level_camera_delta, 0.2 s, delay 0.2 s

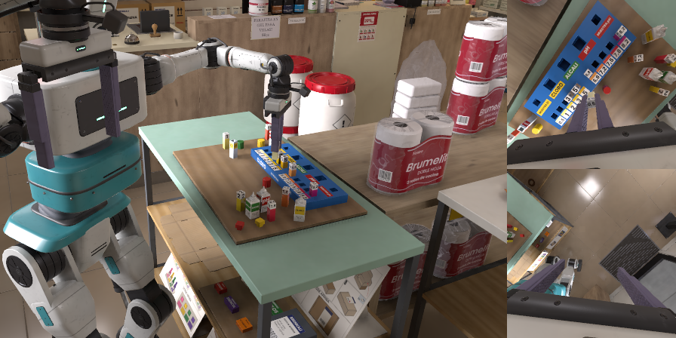R -259 330 720, 0 100 0, -49 0 -87, 128. L 93 658 1452, 0 100 -1, -34 -1 -94, 17. Base. Camera 788, 1 45 89, 100 -3 0

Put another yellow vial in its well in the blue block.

R500500500500500500500 L484493616501445501492 B500500500
